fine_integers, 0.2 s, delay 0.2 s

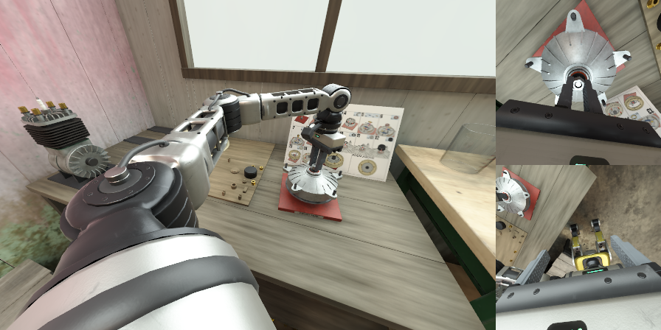R 340 25 488, 0 0 -100, 0 -100 0, 110. L 507 353 142, 1 0 -100, 15 99 0, 18. Base. Head 60 35. Camera 85 76 452, 42 71 -57, 86 -51 0
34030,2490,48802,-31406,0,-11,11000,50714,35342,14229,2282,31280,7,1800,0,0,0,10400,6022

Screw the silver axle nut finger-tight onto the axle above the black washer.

34047,2501,48801,-31408,0,-6,11000,50715,35338,14137,2183,31288,9,3300,0,-2,0,10381,6014
